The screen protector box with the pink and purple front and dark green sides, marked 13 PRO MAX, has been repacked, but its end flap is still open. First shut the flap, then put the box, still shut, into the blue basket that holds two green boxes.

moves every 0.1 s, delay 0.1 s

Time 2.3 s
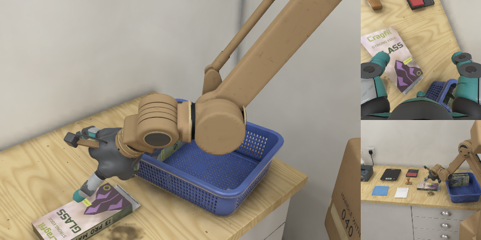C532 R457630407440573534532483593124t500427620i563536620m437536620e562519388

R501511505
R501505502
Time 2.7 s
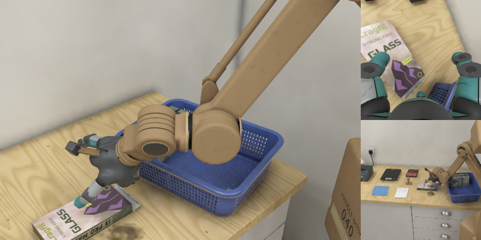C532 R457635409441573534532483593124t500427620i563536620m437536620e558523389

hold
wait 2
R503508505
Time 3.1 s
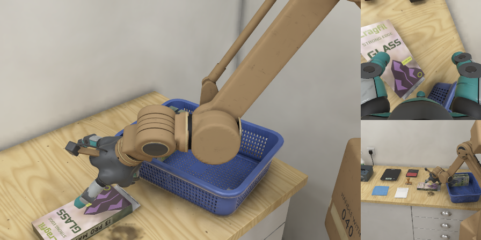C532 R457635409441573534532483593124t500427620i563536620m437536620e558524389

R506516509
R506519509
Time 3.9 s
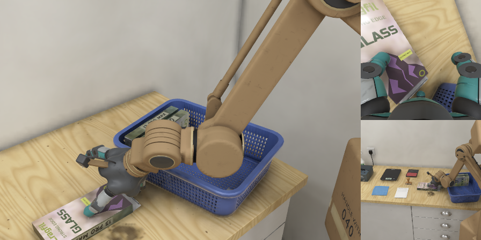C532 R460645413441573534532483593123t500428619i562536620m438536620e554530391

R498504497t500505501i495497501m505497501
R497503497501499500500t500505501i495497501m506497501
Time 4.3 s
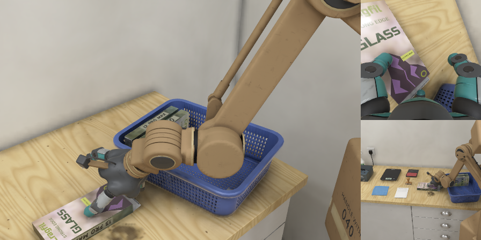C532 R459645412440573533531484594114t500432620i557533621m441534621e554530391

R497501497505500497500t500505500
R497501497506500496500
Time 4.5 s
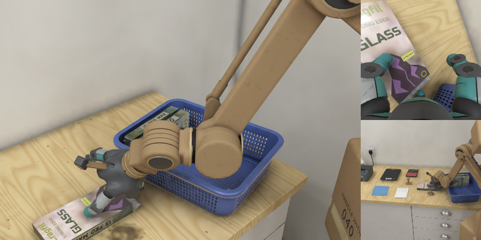C532 R459645411442574534531482593111t500433620i555532621m442533621e554530391

R497501498506500496500t500504500i498499499m504497500
R499500501505500496500
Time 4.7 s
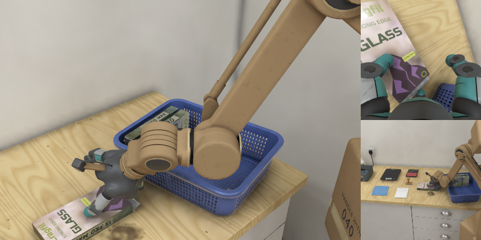C532 R459644410444574536530477593107t500435620i553531621m444532621e554530389

R500500505504501497500t500500501i501500500m502499500
R501500506504501498500t500499501i503502500m499501500
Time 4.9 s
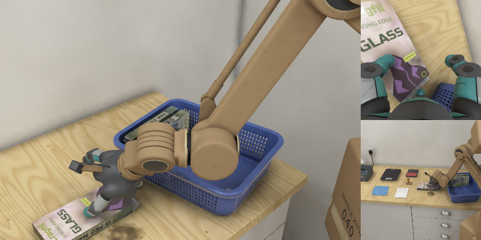C532 R459644410445574537530476592104t500436620i552530621m446531621e554530389

R501501505503501499500t500497500i506504499m495503499
R501503503500501501500t500496500i507504499m493504499
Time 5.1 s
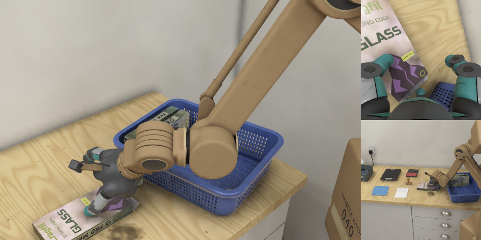C532 R459643411446574539530474592106t500434620i553531621m446531621e554529389

R501505503497500503500t500498500i505503499m495503499
R500507502496500504500t500498500
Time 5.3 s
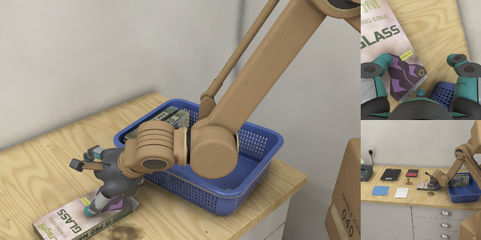C532 R459643412445574538531475592112t500432620i557533620m443533620e554529390

R500507501496500504500t500501500i499500500m501500500
R499506499497499503500i497499500m503499500
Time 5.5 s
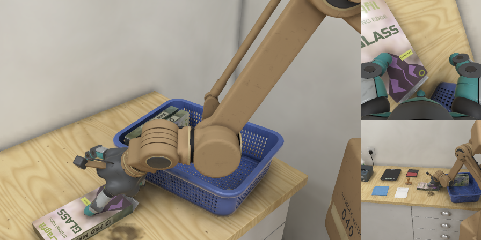C532 R460645412442574534532482593116t500431620i559534620m441534620e554530391

R498504498t500504501i494497501m506497501
R497503498t500505501i493496501m507496501
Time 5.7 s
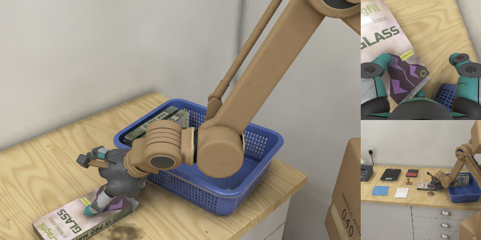C532 R460645412440573532532485594114t500433620i558534620m442534620e554530392

R497503497t500505501i493496501m507496501
R497503497502499499500t500505500i494497500m506497500
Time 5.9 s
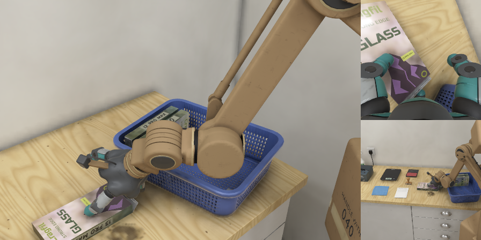C532 R459645411440573532532485594108t500435620i555532620m445532620e553530392

R497503498t500504500i495497500m505497500
R497503498t500504500i496497500m505497500
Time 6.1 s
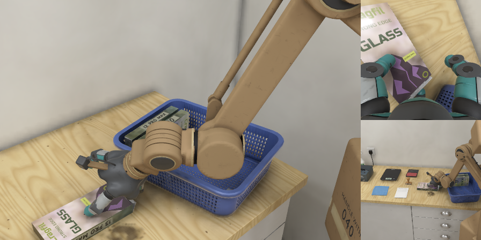C532 R459645410439573531531485594099t500438620i551529621m449530620e553530391

R497502498503500498500t500505499i495497499m505497499
R497502498504499498500t500506499i495497499m505497499
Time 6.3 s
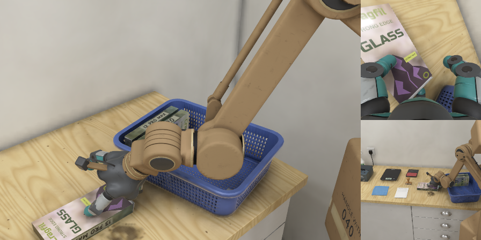C532 R459645410439573531530485594096t500439620i549528621m450529620e553530391

R497502498504499498500t500506499i495497499m506497499
R498502498t500508500i495497499m507496499
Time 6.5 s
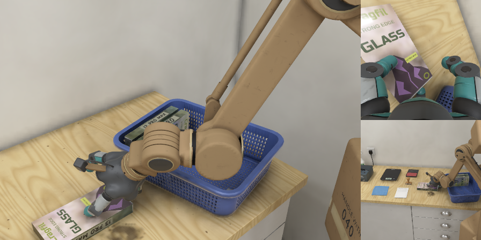C532 R458645410440573531529484594091t500441619i546527620m452528620e553530391

R498502498503500498500t500508500i495497499m508495499
Rt500506500
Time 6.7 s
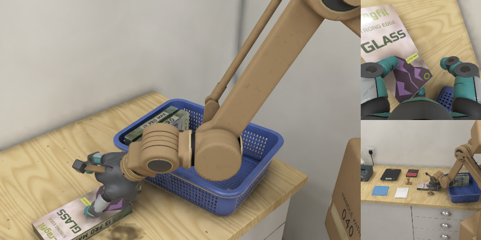C532 R458645409440573532529483594088t500444619i544525619m452528620e553530390

R498503499t500504500i499500500m506497499
Rt500501500i502501500m505497499
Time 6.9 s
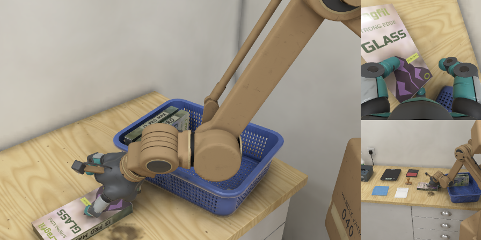C532 R458645409440573532529482594083t500447619i541524619m452528620e553530390

Ri503502501m504498500
Rt500499501i504502501m503498500
hold
R499500500i503501500m503498500
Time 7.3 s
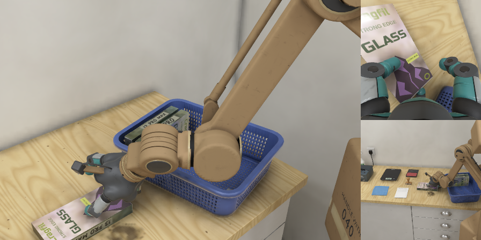C532 R458645409440573532529482594085t500447619i543525620m451528620e553531390

R500490501502498499500t500493501i506504501m498501501
R501480501502495499500t500484501i515508501m489506501
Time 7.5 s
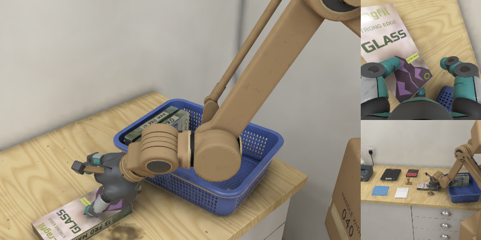C532 R458645409440574532528481594087t500446620i545526620m452528620e554529390

R500480499502490500500t500482500i519511500m483510500
R497488496502484500500t500483499i517510499m484509499
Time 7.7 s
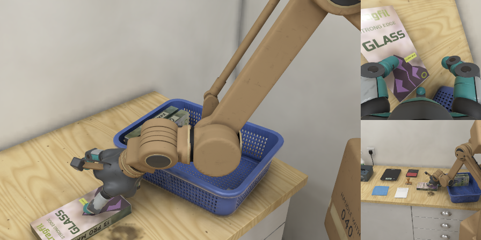C532 R458641409440574531525480595095t500441620i549528621m450529621e555527390

R494496494503481500500
R494499494503481500500
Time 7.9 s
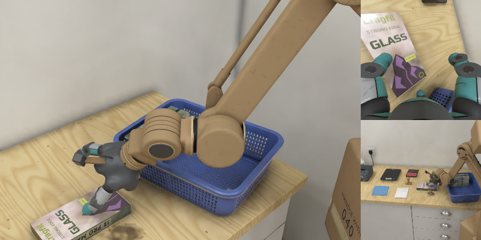C532 R457638408436573523511478597124t500428620i563536621m437536620e557525392

R494499493502481500500
R494499493502481499500t500499500
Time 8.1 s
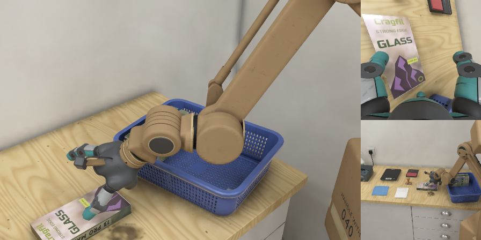C532 R456638407434573518500476597130t500425620i565538620m435538620e557525393

R494499494502480499500
R494500494502480500500
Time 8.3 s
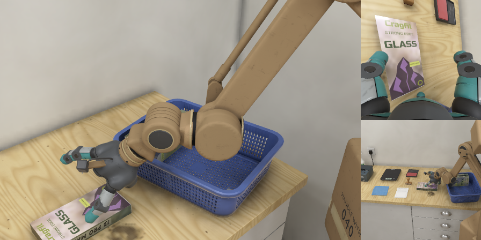C532 R455638405432573510487475596131t500424619i566538620m434538620e557525394

R493500493502481500500
R493500493502481499500
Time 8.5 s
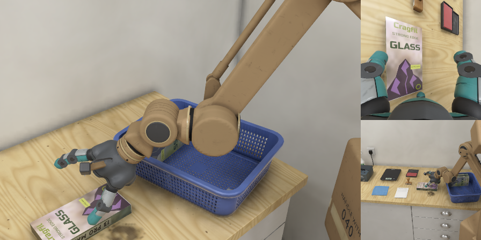C532 R453638404432573501472473592132t500424620i566538620m434538620e557526396

R494499493502480499500
R494499493502480500500
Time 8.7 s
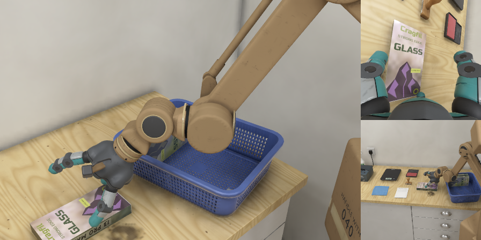C532 R452638402433574493460472587132t500424620i566538620m434538620e557527397

R494500494502481500500
R493500494502481499500
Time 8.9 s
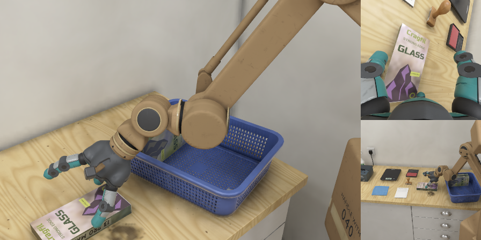C532 R450638400435574482444470578132t500424620i566538620m434538620e556528399

R493499493502480499500
R494499493501480500500
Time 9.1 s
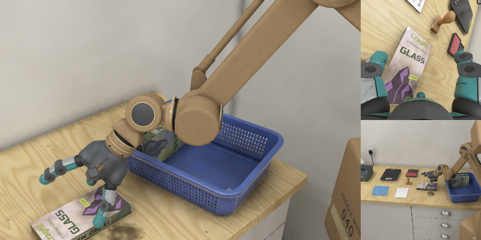C532 R449638399438575476436469571132t500424620i566538620m434538620e555529400

R494500493502481500500
R494500494502482500500
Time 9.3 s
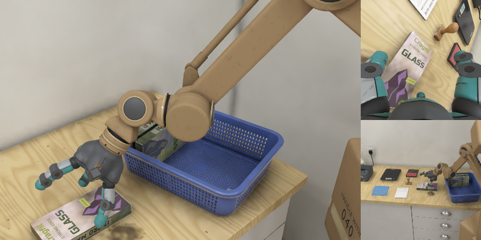C532 R447638397442575468426469560132t500424620i566538620m434538620e554531401

R495499495501485499500
R496499496501489499500
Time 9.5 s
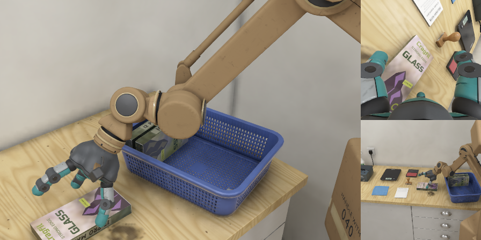C532 R446638396448576461418468547132t500424620i566538620m434538620e552534402

R498500497501494500500
R499500499500497500500
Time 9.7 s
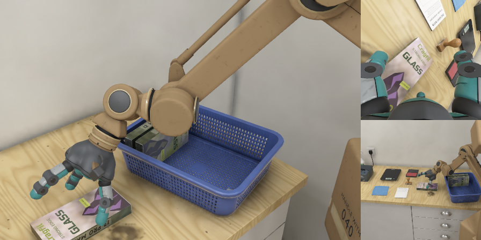C532 R445638395451577458415468542132t500424620i566538620m434538620e552534403

hold
hold
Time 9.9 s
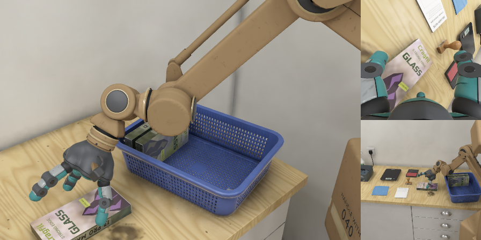C532 R445638395452577457414468539132t500424620i566538620m434538620e552535403

hold
R500509498
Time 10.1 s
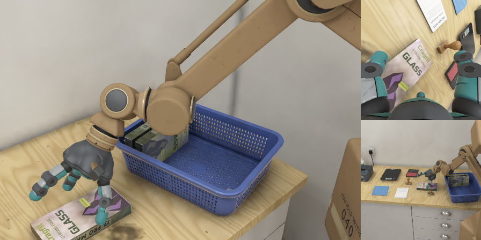C532 R445638395452577457414468539132t500424620i566538620m434538620e552535403

R499519497t500502500i499499500m501499500
R499520498t500505500i496498500m505497500
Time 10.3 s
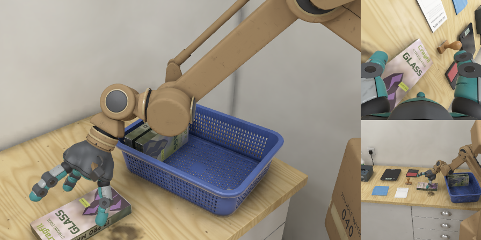C532 R445641394452577457414468539132t500424620i566538620m434538620e550538403

R500516499t500509500i493496500m507496500
R501510500t500510500i491495500m509495500
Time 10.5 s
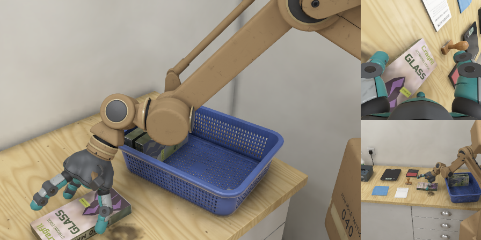C532 R444644394452577457414468539128t500426620i565537620m436537620e549539403

R500505500t500511500i491495500m510494500
R500502500t500511500i491495500m510494500
